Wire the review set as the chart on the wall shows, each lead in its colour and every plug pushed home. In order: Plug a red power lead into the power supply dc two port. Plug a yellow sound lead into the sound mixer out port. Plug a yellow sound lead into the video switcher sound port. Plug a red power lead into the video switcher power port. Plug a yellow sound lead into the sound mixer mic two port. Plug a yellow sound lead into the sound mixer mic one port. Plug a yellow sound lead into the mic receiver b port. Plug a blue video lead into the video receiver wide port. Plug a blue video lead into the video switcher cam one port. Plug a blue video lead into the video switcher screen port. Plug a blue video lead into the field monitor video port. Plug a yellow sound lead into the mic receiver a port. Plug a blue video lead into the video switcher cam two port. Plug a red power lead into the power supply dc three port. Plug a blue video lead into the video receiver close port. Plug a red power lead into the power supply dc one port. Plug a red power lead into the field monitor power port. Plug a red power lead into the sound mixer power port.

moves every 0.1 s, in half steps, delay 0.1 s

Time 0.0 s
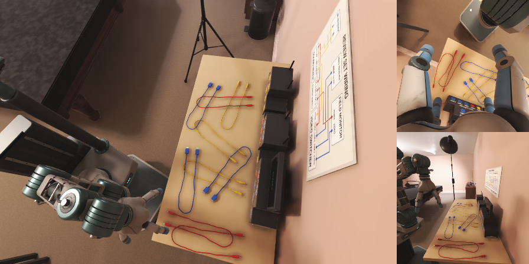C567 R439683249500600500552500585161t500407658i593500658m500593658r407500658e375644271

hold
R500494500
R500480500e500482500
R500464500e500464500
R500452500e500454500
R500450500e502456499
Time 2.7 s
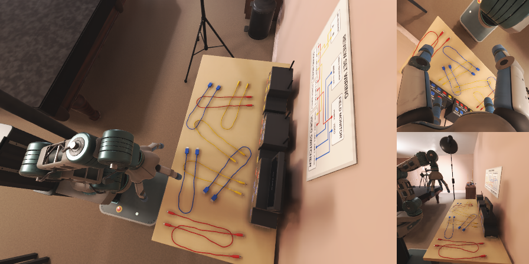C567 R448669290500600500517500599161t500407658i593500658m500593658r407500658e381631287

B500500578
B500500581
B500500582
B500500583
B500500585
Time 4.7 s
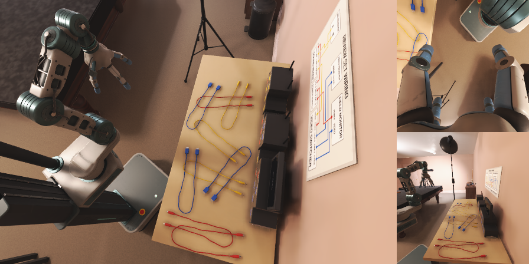C567 R391669390500600500421500562161t500407658i593500658m500593658r407500658e362631330

B500500523
R502500499 B500500516
B500500509
B503500502
B512500500
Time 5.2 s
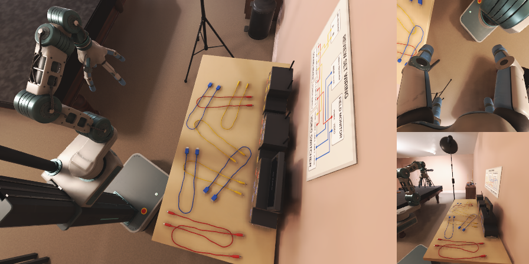C567 R386669393500600500418500557161t500407658i593500658m500593658r407500658e360631331

B525500499
B538500500
B548500500
B556500501
B560500501
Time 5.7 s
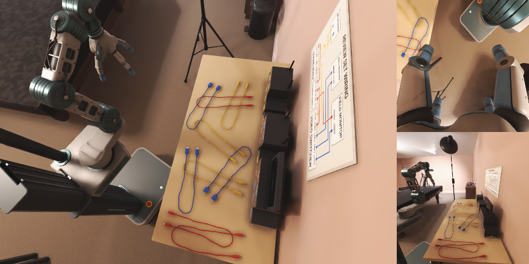C567 R399669411500600500418500557161t500407658i593500658m500593658r407500658e373631349

B561500502
B559500502
B553500501
B543500501
B531500501
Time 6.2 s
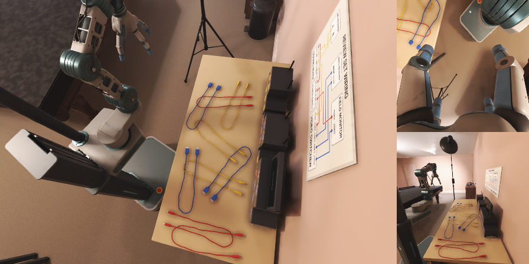C567 R415670436500600500418500557161t500407658i593500658m500593658r407500658e389631373

B518500500
B506500498
B501500492
B502500483
B504500473
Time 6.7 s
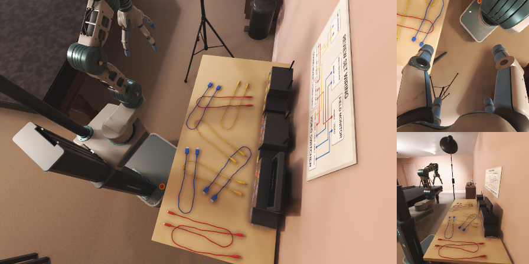C567 R420669438500600500419500559161t500407658i593500658m500593658r407500658e393631377

R504500501 B505500464
B506500456
R502500499 B507500448
B508500442
B509499436
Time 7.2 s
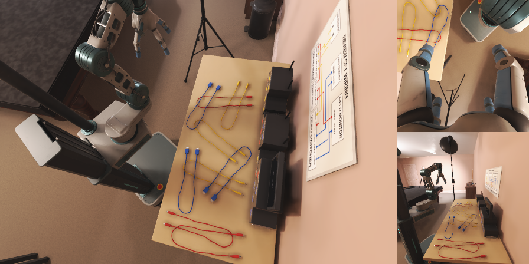C567 R439669430500600500430500572161t500407658i593500658m500593658r407500658e402631375

B510499430
B511499426
R501500498 B511499423
B511499420
B512499418
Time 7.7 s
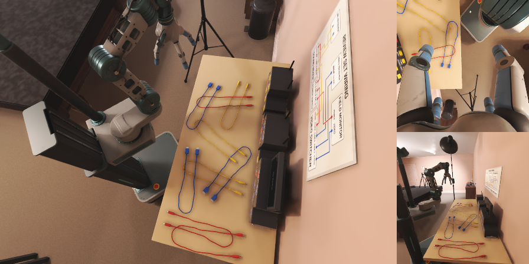C567 R466669411500600500453500588161t500407658i593500658m500593658r407500658e414631368

B512499418
B512499419
B511499422
B511499425
B511499429
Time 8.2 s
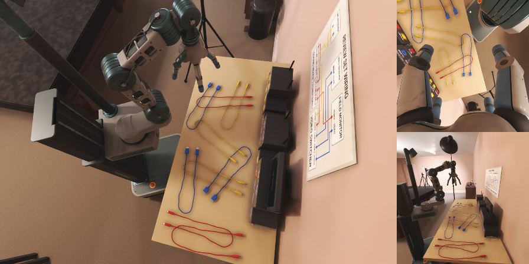C567 R487669383500600500482500598161t500407658i593500658m500593658r407500658e425631357

B510499434
B508499440
B507499446
B507499454
B506499462
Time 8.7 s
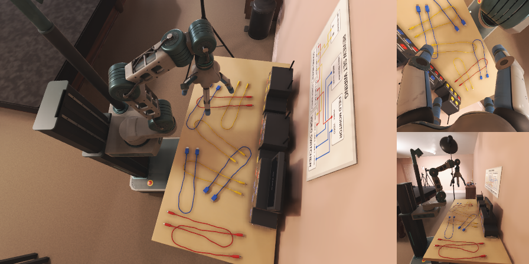C567 R497669359500600500504500600161t500407658i593500658m500593658r407500658e431631348

R501500502 B504500471
B503500480
B502500489
R499500502
hold
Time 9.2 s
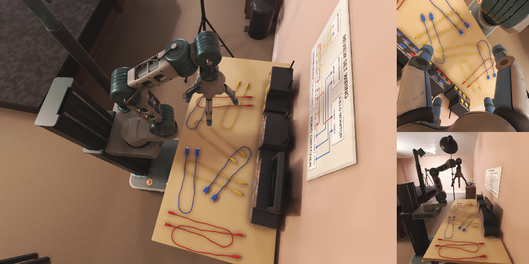C567 R499669352500600500511500599161t500407658i593500658m500593658r407500658e433631345

hold
hold
hold
R506508493500504500500
R524530476501512498500
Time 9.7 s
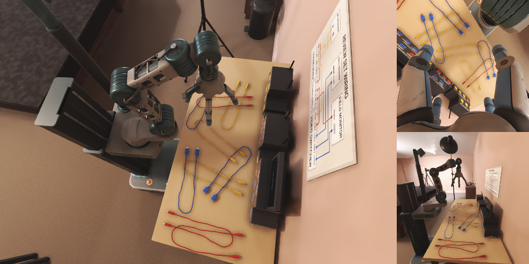C567 R499670352500600500511500599161t500407658i593500658m500593658r407500658e433631345

R546562449501524496500
R561594420499536496500
R562620395500544494500e527496470
R549634381502550492500e524498459
R528634377503550490500e521498458
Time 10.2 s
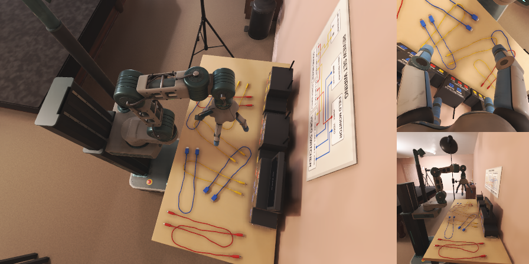C567 R513696330503600500543498590161t500407658i593500658m500593658r407500658e439630339

R507622392503546490500e515500463
R494596415502538492500e509500469
R491562445500526494500e502500480
R495528474499512496500
hold
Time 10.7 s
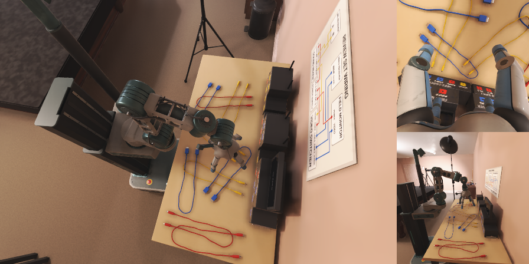C567 R513717311508600501566494575161t500407658i593500658m500593658r407500658e443630332

hold
hold
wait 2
R502500513500502500500
R505500533500506500500
R512500560500510500500
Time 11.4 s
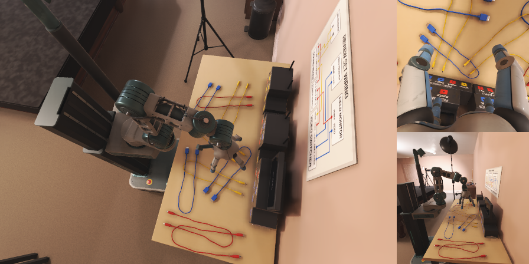C567 R513717313509600501567494574161t500407658i593500658m500593658r407500658e442630333

R518500582500514500500
R522500602500516500500
R526498618500520500500
R528498627500520500500
R527500629500520500500
